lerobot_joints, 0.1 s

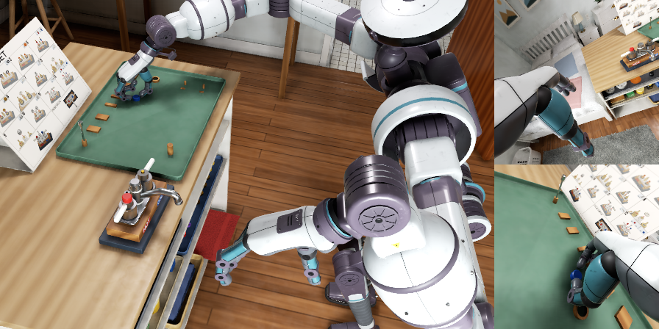R joints 120 48 -96 80 89 -45 1, 912 -265 850, 0 0 -100, 86 52 -1, 13, tips 24 34 133, 26 82 135, 9 54 92. L joints 15 78 72 104 87 -108 3, 451 679 1228, 1 0 -100, -100 0 -1, 119, tips 21 14 152, 30 -130 154, 6 -130 154. Torso joints 351. Camera 505 1171 1927, 0 -73 -68, -100 -6 6
{"right_j1.pos": 120.3, "right_j2.pos": 47.8, "right_j3.pos": -96.1, "right_j4.pos": 79.5, "right_j5.pos": 89.2, "right_j6.pos": -45.2, "right_j7.pos": 0.8, "right_grip.pos": 11, "right_thumb_x.pos": 24.3, "right_thumb_y.pos": 34.1, "right_thumb_z.pos": 133.5, "right_index_x.pos": 26.0, "right_index_y.pos": 81.7, "right_index_z.pos": 135.1, "right_middle_x.pos": 8.9, "right_middle_y.pos": 53.9, "right_middle_z.pos": 92.3, "left_j1.pos": 15.1, "left_j2.pos": 78.1, "left_j3.pos": 72.0, "left_j4.pos": 104.2, "left_j5.pos": 87.4, "left_j6.pos": -107.6, "left_j7.pos": 3.1, "left_grip.pos": 100, "left_thumb_x.pos": 21.4, "left_thumb_y.pos": 13.5, "left_thumb_z.pos": 151.9, "left_index_x.pos": 29.9, "left_index_y.pos": -129.6, "left_index_z.pos": 153.6, "left_middle_x.pos": 5.8, "left_middle_y.pos": -130.1, "left_middle_z.pos": 154.5, "t1.pos": 351.3}

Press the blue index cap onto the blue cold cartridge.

{"right_j1.pos": 120.3, "right_j2.pos": 47.8, "right_j3.pos": -96.1, "right_j4.pos": 79.5, "right_j5.pos": 89.2, "right_j6.pos": -45.2, "right_j7.pos": 0.8, "right_grip.pos": 9, "right_thumb_x.pos": 24.2, "right_thumb_y.pos": 34.9, "right_thumb_z.pos": 133.4, "right_index_x.pos": 26.0, "right_index_y.pos": 76.7, "right_index_z.pos": 135.1, "right_middle_x.pos": 9.0, "right_middle_y.pos": 53.9, "right_middle_z.pos": 92.4, "left_j1.pos": 15.1, "left_j2.pos": 78.1, "left_j3.pos": 72.0, "left_j4.pos": 104.1, "left_j5.pos": 87.4, "left_j6.pos": -107.6, "left_j7.pos": 3.1, "left_grip.pos": 100, "left_thumb_x.pos": 21.4, "left_thumb_y.pos": 13.5, "left_thumb_z.pos": 151.9, "left_index_x.pos": 29.9, "left_index_y.pos": -129.6, "left_index_z.pos": 153.6, "left_middle_x.pos": 5.8, "left_middle_y.pos": -130.1, "left_middle_z.pos": 154.5, "t1.pos": 351.3}
